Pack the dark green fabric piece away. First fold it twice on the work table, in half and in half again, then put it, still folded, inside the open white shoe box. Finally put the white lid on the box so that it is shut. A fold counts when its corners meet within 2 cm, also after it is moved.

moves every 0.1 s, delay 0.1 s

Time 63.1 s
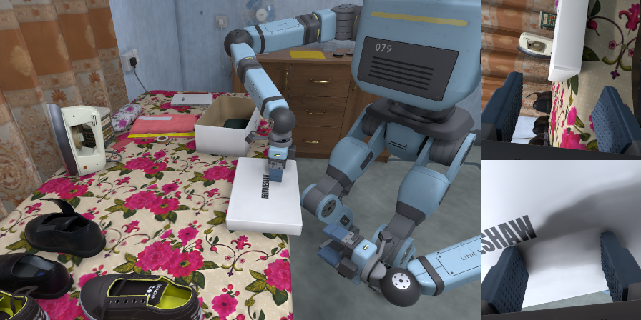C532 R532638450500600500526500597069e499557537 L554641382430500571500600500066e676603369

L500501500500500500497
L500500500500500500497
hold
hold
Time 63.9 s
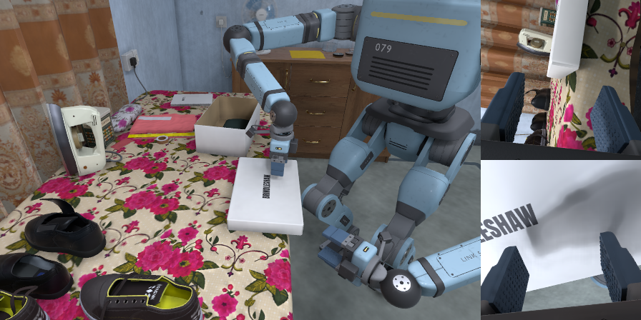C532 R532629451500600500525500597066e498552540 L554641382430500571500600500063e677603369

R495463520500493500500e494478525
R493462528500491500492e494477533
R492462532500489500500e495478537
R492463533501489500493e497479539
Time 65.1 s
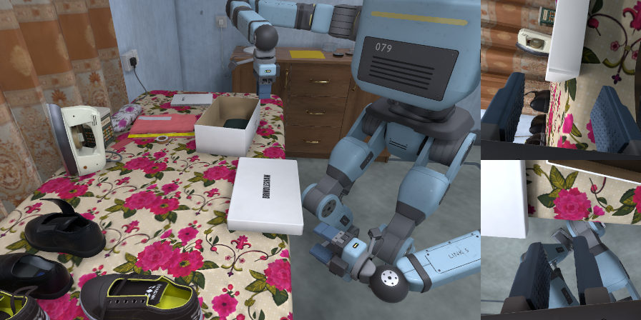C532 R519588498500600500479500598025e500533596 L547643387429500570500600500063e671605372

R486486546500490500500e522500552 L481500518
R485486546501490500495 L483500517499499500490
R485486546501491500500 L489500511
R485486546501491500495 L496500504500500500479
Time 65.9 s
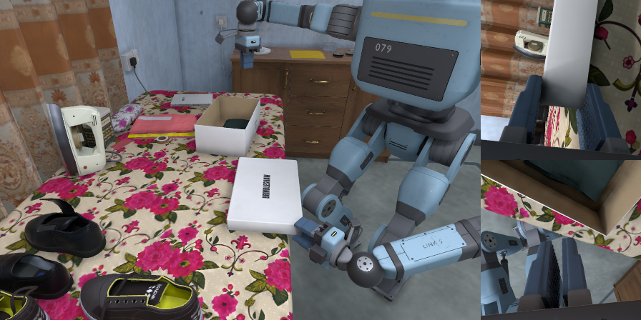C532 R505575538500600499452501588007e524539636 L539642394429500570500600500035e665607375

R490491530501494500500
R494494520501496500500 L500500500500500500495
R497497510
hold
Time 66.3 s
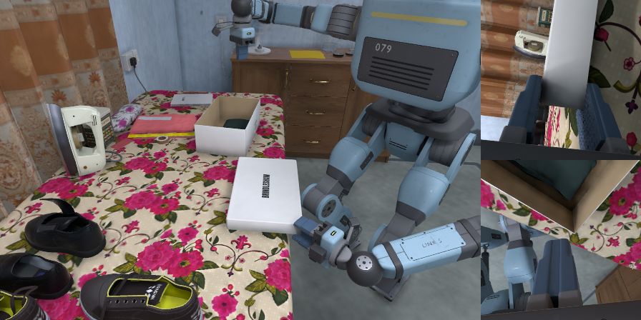C532 R502572548500600500446500584000e531542643 L539642395429500570500600500036e665607375

hold
hold
hold
L498487500
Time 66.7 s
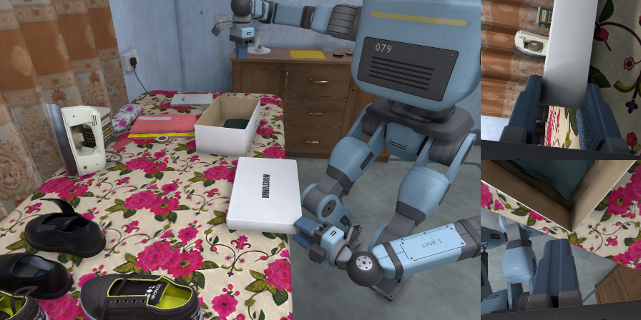C532 R502572548500600500446500584000e531542643 L539642395429500570500600500036e665607375

R499500500 L496474500
L495466500e502483487
L496465501
L495463501
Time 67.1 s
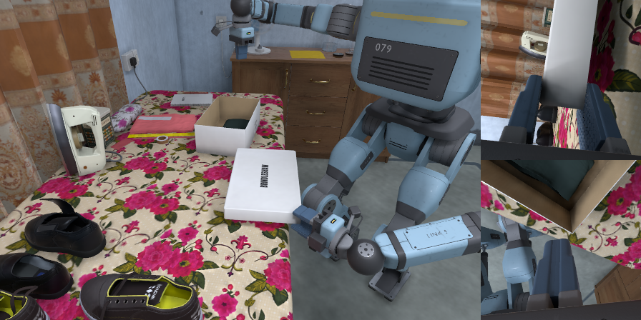C532 R502572548500600500446500584000e531541643 L537629395429500570500600500036e666600370

L495463501
L494463504
L492465509
L489469517501501501500
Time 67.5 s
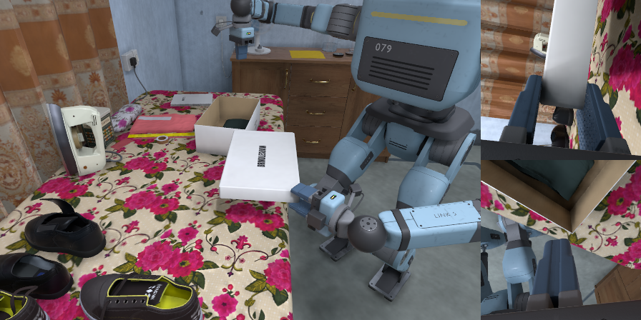C532 R502572548500600500446500584000e531541643 L534613397429500570500600499036e665593366

L486473525502501501500
L483479534502502501500
L482485541502502502500
L481489545502502502500
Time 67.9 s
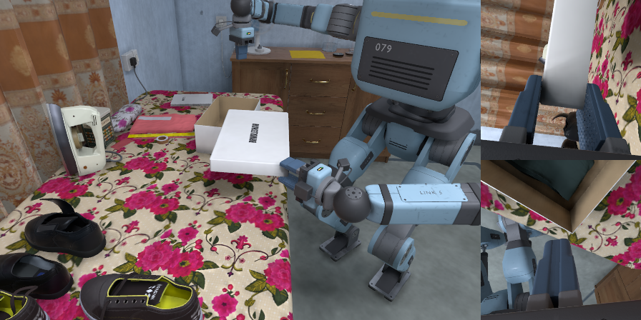C532 R502572548500600500446500584000e531541643 L527603411430497572498600502036e658592368

L481491545501502502500
L481492545501502502500
L482494546502502501500e473502516
L483496546502502501500
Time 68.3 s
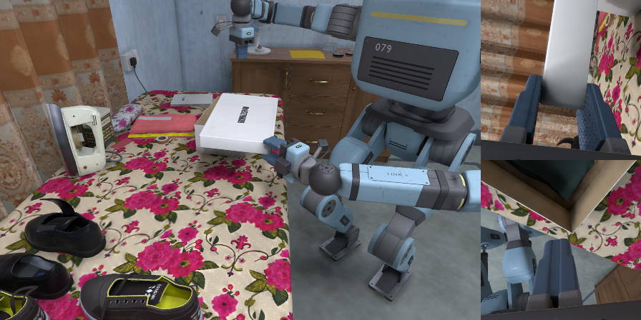C532 R502572548500600500446500584000e531541643 L518600432433494574496600504036e646594374

L483498546502502502500
L483501546502502502500
L484502546501502502500
L485504547501502501500
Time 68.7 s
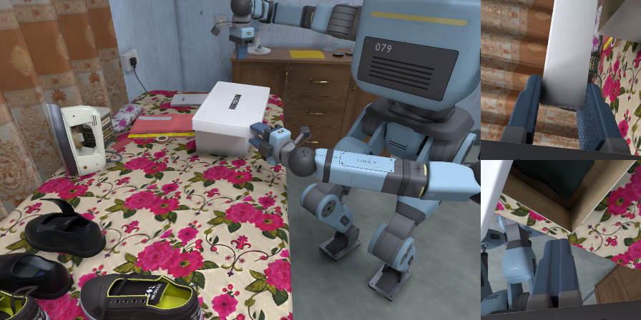C532 R502572548500600500446500584000e531541643 L510600452436491576493600506036e634598385

L486505547502502501500
L489508546502502501500
L493511544501501501500
L498512537
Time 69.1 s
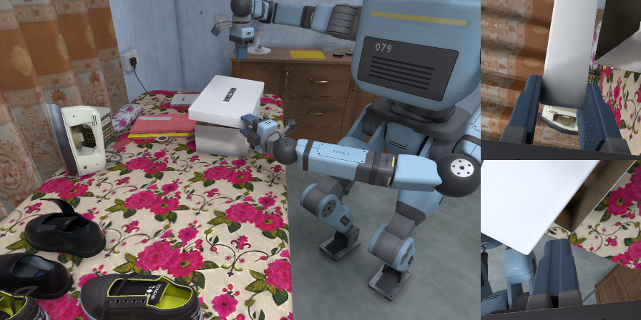C532 R502572548500600500446500584000e531541643 L504603473438489577492599508036e625603399

L501511528
L502507514
L501503504
hold
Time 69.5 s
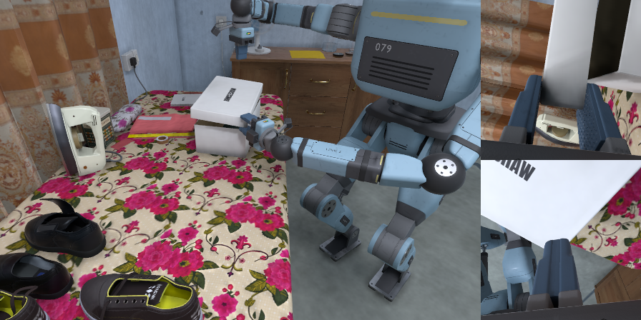C532 R502572548500600500446500584000e531541643 L505607481438489577492599508036e624606403

hold
L500508499
L500516499
L500519500
L500518501
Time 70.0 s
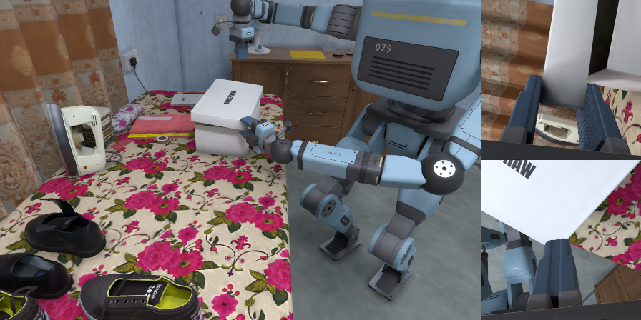C532 R502572548500600500446500584000e531541643 L505611480438489577492599508036e625609406

L498513501
L495508501
L493503502
L493502502500500499500
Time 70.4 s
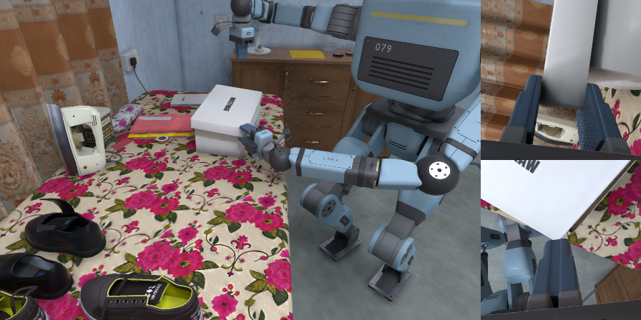C532 R502572548500600500446500584000e531541643 L503617481438489577492599508036e624610409

L495502501500500497500
L497504499500500495500
L499505500500500495500
L499506500501500496500
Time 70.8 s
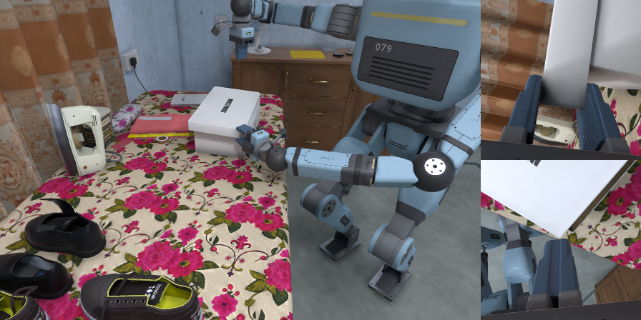C532 R502572548500600500446500584000e531541643 L501618481438492578497600508036e622608409

L499508500502500497500
L500509500502500498500
L500506499
L500501500501500500500
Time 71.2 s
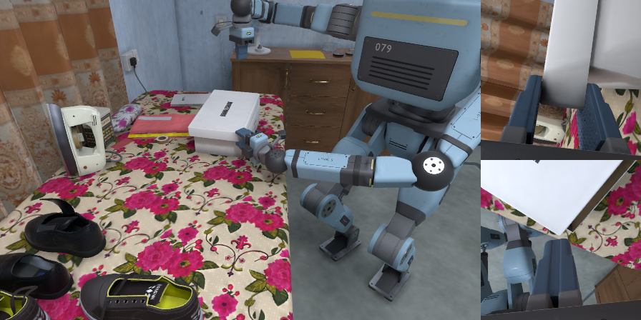C532 R502572548500600500446500584000e531541643 L501621481437493578501599510036e622609410

hold
hold
L500500500500500500510
L500500499500500500506
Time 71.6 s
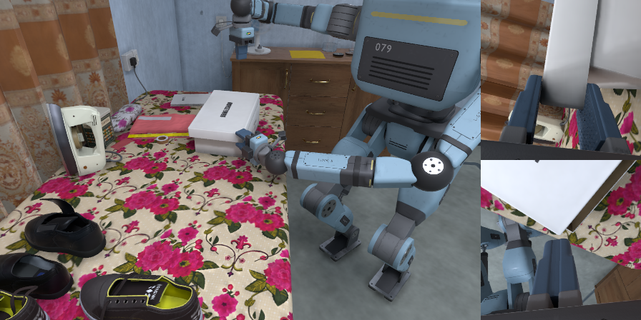C532 R502572548500600500446500584000e531541643 L501621481437493578501599510036e622609410

hold
hold
L501500500500500500511
hold
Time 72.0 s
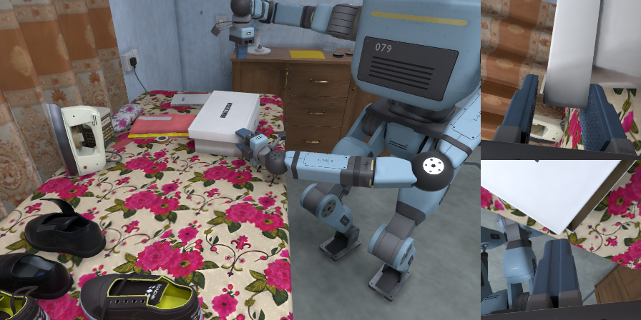C532 R502572548500600500446500584000e531541643 L501621481438493578501599510042e622609410

hold
hold
L501500498
L507501489
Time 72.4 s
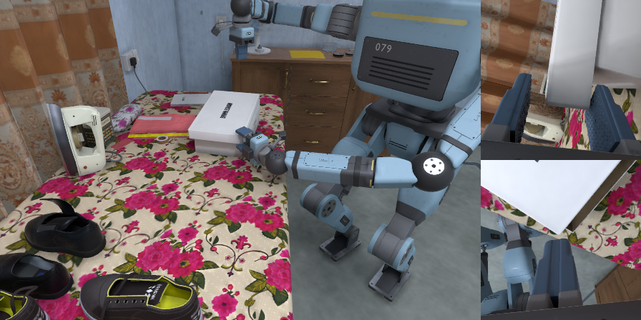C532 R502572548500600500446500584000e531541643 L501621481438493578501599510052e623609410

L512502480500500500496
L510502477
L503501481500500500487
L489501491
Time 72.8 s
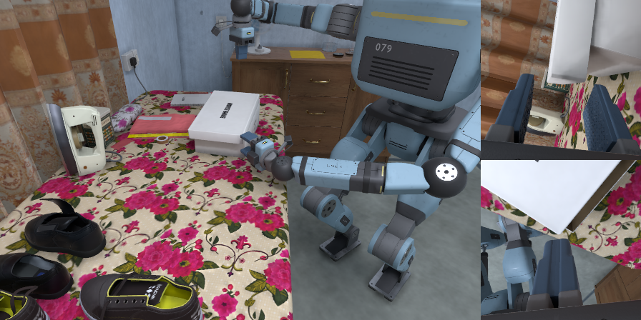C532 R502572548500600500446500584000e531541643 L505622472437493578501599510039e627609403

L476500502500500500491
L470499507
L470500507500500500490
L470500506
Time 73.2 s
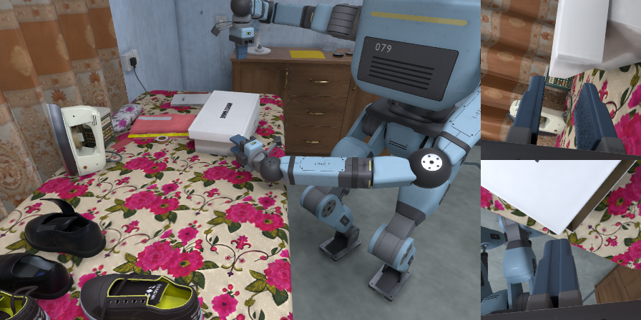C532 R502572548500600500446500584000e531541642 L493622473438493578501599510020e617605413

L470499506500500500491
L470499506
L472500507500500500497
L483500510
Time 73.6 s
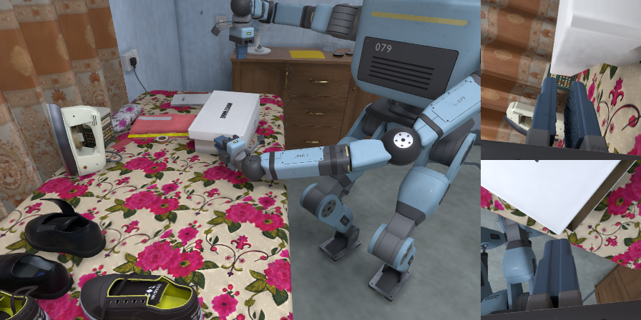C532 R502572548500600500446500584000e531541643 L480622476438492578501599511007e604596430

L494500514
L501500514
L503500514
L503501514
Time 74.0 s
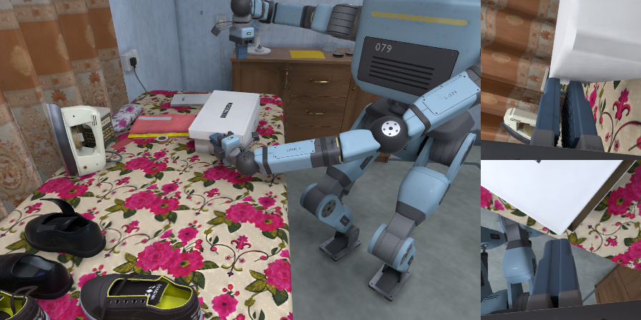C532 R502572548500600500446500584000e531541643 L479622482438492578501599511007e603596434

L503500515500499500493
L504500515
L504500514
L502500509
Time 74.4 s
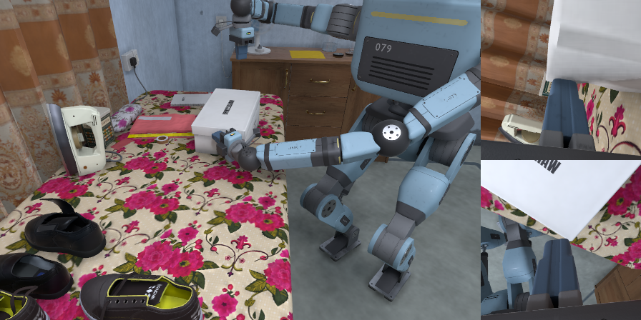C532 R502572548500600500446500584000e531541643 L481622489437492578501599511000e604598434

hold
hold
hold
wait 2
R495511494 L501500488500501500510
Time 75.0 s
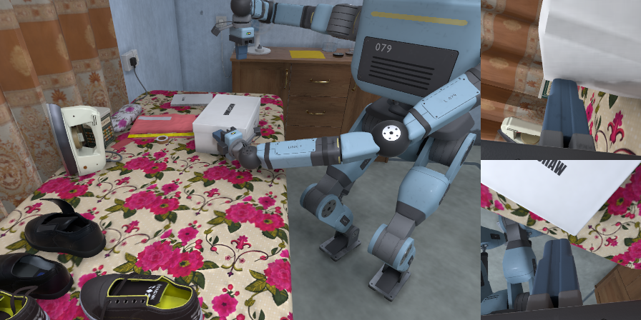C532 R502572548500600500446500584000e531541643 L481622489437492578501599511000e604598435

R490523488 L502500476500501500515
R485533483 L505499471
R483538480 L509494472500500500526
R483541480 L517487471
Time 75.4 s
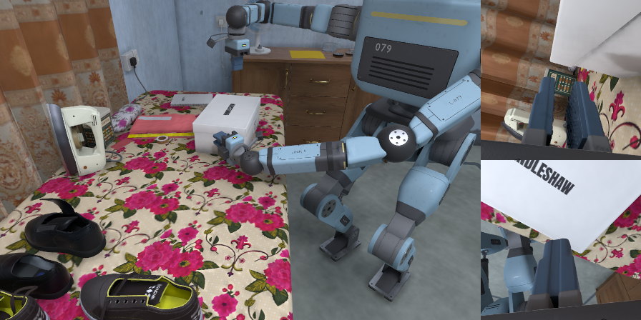C532 R496586541500600500446500584000e525540637 L483621478438493578501599511032e608599425

R484542481 L523481470500500500516e524503448
R489540483 L526479469
R494538486 L527478470500500500514
R497534490 L526479472
